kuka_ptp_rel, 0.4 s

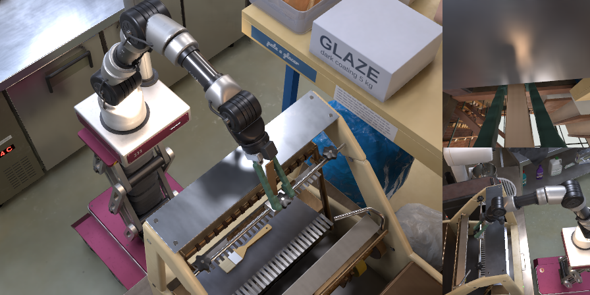R joints -9 23 -9 80 5 41 -8, 723 27 1401, 57 1 -82, -10 99 -6, 35. Torso joints 391. Camera 1167 -545 2651, -43 37 -82, 68 73 -3

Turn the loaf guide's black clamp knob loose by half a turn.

PTP_REL {A1 3.05, A2 -0.03, A3 3.83, A4 0.04, A5 -0.87, A6 -0.11, A7 -21.11}
GRIP(31.4)
